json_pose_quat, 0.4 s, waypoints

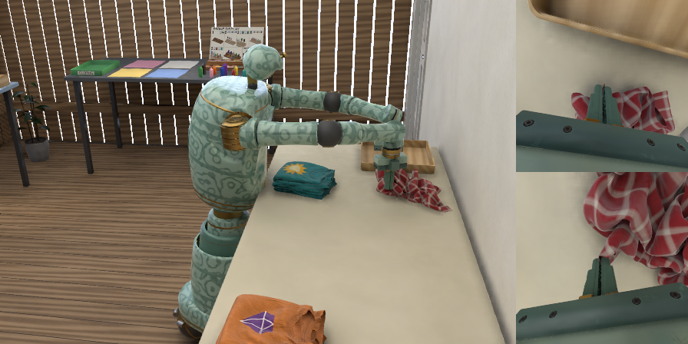R 635 -81 58, 0 -1 -100, 94 35 0, 2. L 637 100 56, 0 -8 -100, 100 0 0, 2. Base. Camera 489 -1961 919, -16 90 -40, 99 17 -3
{"right": {"position": [0.635, -0.081, 0.058], "rotation": [0.002, 0.570, 0.821, -0.002], "gripper": 0.002}, "left": {"position": [0.637, 0.100, 0.056], "rotation": [0.027, 0.706, 0.707, -0.030], "gripper": 0.002}, "base": [0.000, 0.000, 0.000]}

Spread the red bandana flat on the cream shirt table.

{"right": {"position": [0.634, -0.083, 0.063], "rotation": [-0.006, 0.577, 0.816, 0.004], "gripper": 0.000}, "left": {"position": [0.636, 0.101, 0.060], "rotation": [0.027, 0.707, 0.705, -0.033], "gripper": 0.000}}
